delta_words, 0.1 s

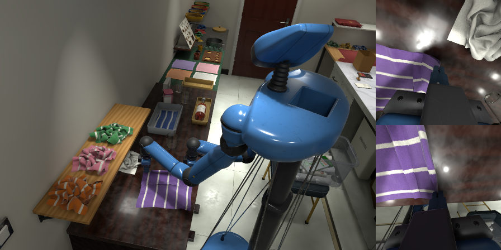R 100 1189 1227, 0 100 10, -3 -10 99, 3. L -155 1188 1217, -2 99 10, -3 -10 99, 3. Base. Camera 1247, 4 57 82, 100 -7 0

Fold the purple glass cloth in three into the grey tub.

R left 4 up 14 away 6 tipaway 3 ccw 3 open 3 L left 2 up 14 near 6 tipaway 3 ccw 3 close 3 B500500500
